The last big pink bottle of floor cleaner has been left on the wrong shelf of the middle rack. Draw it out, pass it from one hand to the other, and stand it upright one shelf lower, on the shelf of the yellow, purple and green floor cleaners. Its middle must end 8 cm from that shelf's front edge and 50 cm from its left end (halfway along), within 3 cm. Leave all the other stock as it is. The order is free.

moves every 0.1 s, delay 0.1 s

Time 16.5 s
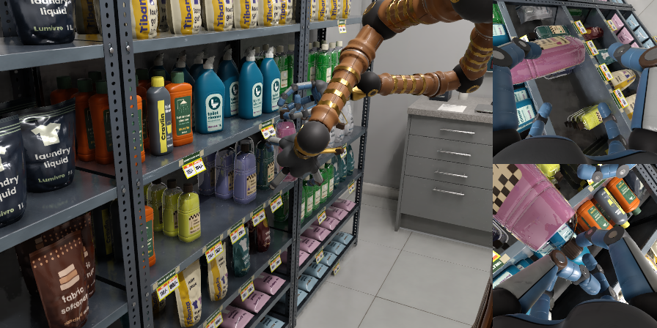C519 R535588619406531484469405494000t500534622i520495674m500532679r476495676e697562670 L538620589489555583575559471140t500580679i580500679m500420679r421500679e599513588

R501504497501498498500 L501499501
R502501498500499498500 L500499500
R502498498
hold
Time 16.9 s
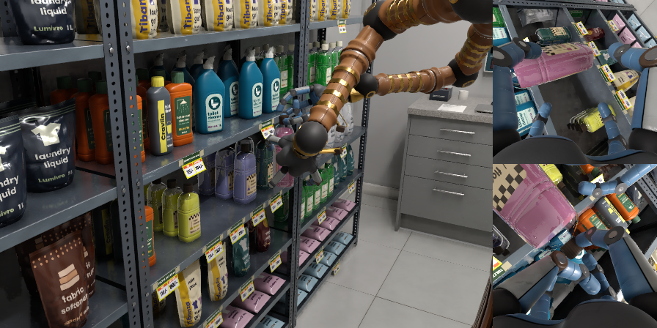C519 R535590619408534481467406493000t500534622i520495674m500532679r476495676e695560672 L538620590490555583575559470140t500580679i580500679m500420679r421500679e599514588

hold
hold
hold
hold
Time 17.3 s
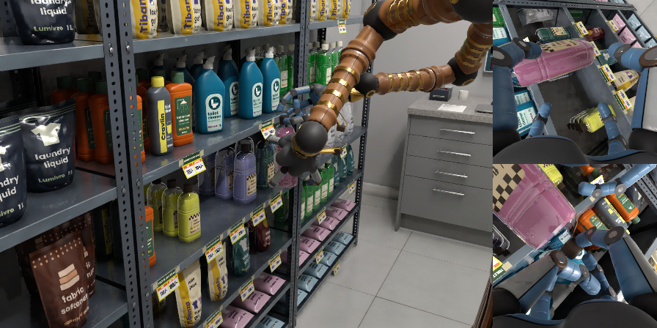C519 R535590618408534481466406493000t500534622i520495674m500532679r476495676e695559672 L538620590490555583575559470140t500580679i580500679m500420679r421500679e599514588

R501497497
hold
hold
hold
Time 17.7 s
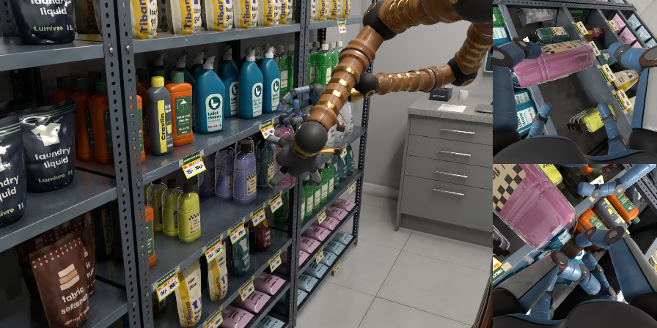C519 R535590618408534481466406493000t500534622i520495674m500532679r476495676e695560672 L537620590490555583575559470140t500580679i580500679m500420679r421500679e599514588

hold
hold
hold
hold
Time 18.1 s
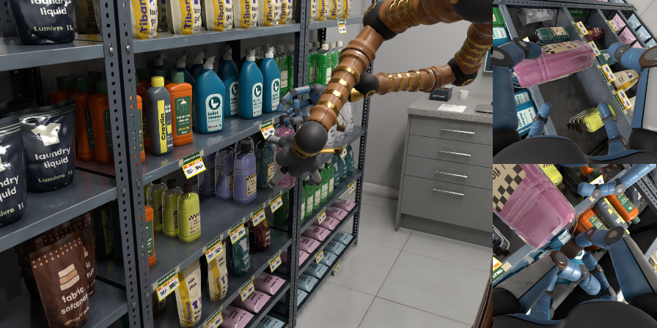C519 R535590618408534481466406493000t500534622i520495674m500532679r476495676e695560672 L537620590490555583575559470140t500580679i580500679m500420679r421500679e599514588

hold
hold
hold
hold
